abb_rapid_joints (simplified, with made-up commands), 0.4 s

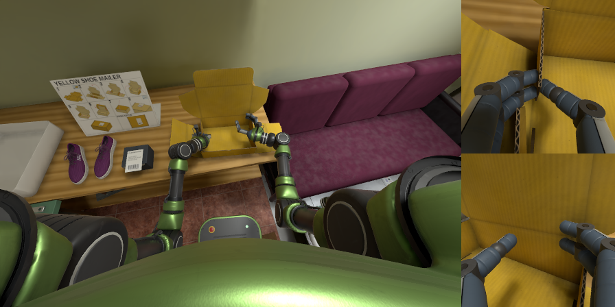R joints 9 5 84 89 -79 -2, 660 -113 106, 86 50 -2, 50 -86 1, 52, tips 0 -35 145, 12 34 146, -12 33 146. L joints -7 -5 111 40 -58 73, 608 114 60, 76 3 -65, 4 -100 0, 0, tips 0 8 144, 12 -6 145, -12 -6 147. Torso joints 588. Base. Camera 119 -5 776, 45 -4 -89, -8 -100 0
T_ROB_R: MoveAbsJ [9.1,5.3,83.6,89.2,-79.4,-1.5], v10, fine, tool0;
T_ROB_R: g_MoveTo 51.6;
T_ROB_R: Set_thumb [0.0,-35.0,145.5];
T_ROB_R: Set_index [11.5,34.0,146.4];
T_ROB_R: Set_middle [-11.5,33.4,146.4];
T_ROB_L: MoveAbsJ [-7.1,-5.5,111.0,39.8,-57.7,73.1], v10, fine, tool0;
T_ROB_L: g_MoveTo 0.0;
T_ROB_L: Set_thumb [0.0,7.7,143.9];
T_ROB_L: Set_index [11.5,-6.3,145.4];
T_ROB_L: Set_middle [-11.5,-6.3,146.6];
Set_torso [588.0];
Set_base [0.0,0.0,0.0];

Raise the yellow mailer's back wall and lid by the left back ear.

T_ROB_R: MoveAbsJ [8.8,6.1,80.4,90.5,-79.3,-4.3], v40, fine, tool0;
T_ROB_R: g_MoveTo 52.4;
T_ROB_R: Set_thumb [0.0,-35.0,145.4];
T_ROB_R: Set_index [11.5,33.9,146.7];
T_ROB_R: Set_middle [-11.5,35.1,146.3];
T_ROB_L: MoveAbsJ [-7.0,-4.7,109.7,39.9,-58.3,73.4], v20, fine, tool0;
T_ROB_L: Set_thumb [0.0,-11.3,133.8];
T_ROB_L: Set_index [11.5,8.8,139.3];
T_ROB_L: Set_middle [-11.5,15.7,133.6];
Set_torso [587.1];
